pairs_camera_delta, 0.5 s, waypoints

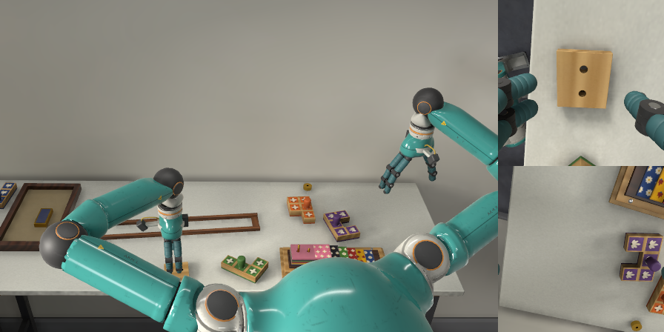R 425 40 1461, -3 82 57, -94 17 -30, 126, tips 0 -75 146, 12 74 147, -12 74 147. L -194 234 1419, -2 83 56, -15 -56 82, 69, tips 0 44 146, 12 -42 146, -12 -43 147. Base. Camera 1063, 2 -82 -57

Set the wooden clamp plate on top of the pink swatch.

R: position x=+0 y=+0 z=+0 rotation rx=+0.0 ry=+0.3 rz=-0.4 | L: position x=+3 y=+37 z=+29 grip=+1 thumb thumb_x=+0 thumb_y=+0 thumb_z=+0 index index_x=+0 index_y=+0 index_z=+0 middle middle_x=+0 middle_y=+0 middle_z=+0 | base forward=+0 left=+0 turn_left=+0.0
